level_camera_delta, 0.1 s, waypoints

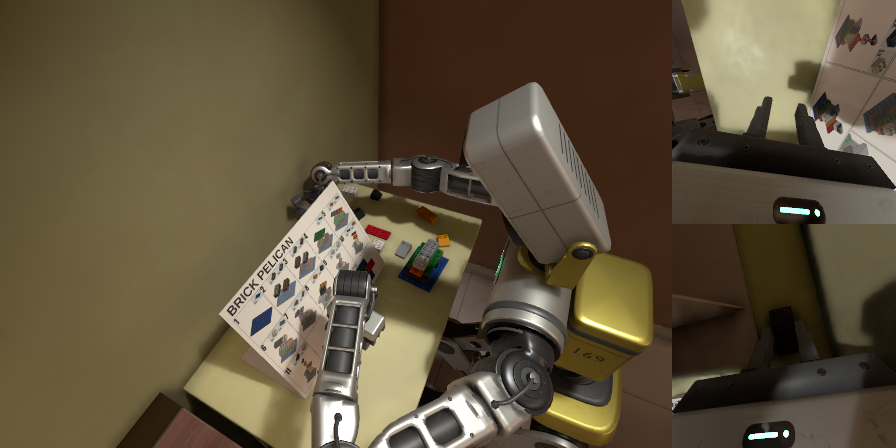R -145 826 704, -26 87 -43, -85 0 52, 30. L -14 754 345, 0 100 0, -82 0 57, 33. Base. Camera 851, -6 73 68, 100 8 0

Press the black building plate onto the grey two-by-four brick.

R502427500499501500490 L500500500500500501500 B500500500
